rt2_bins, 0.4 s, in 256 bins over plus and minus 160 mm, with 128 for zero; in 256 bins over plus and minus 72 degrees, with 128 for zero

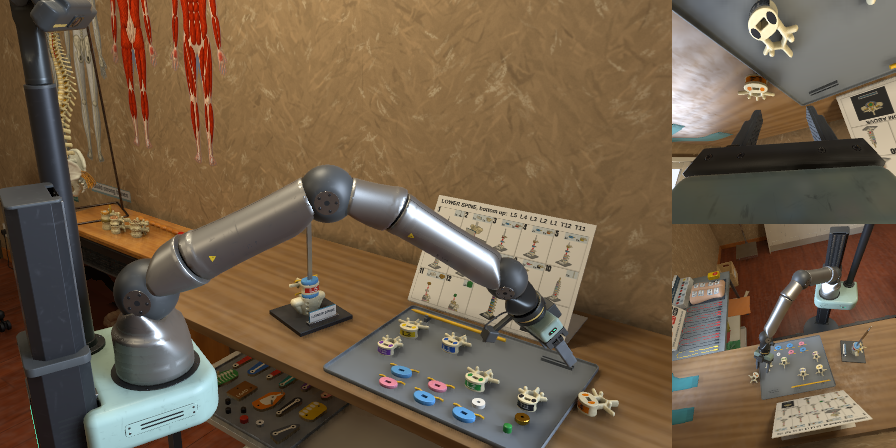R 730 -374 112, 60 -13 -79, 21 98 1, 63. Base. Camera -198 -1058 754, 49 81 -33, 85 -52 -1

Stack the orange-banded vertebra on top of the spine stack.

0 147 85 127 128 128 107 108 128 128 128
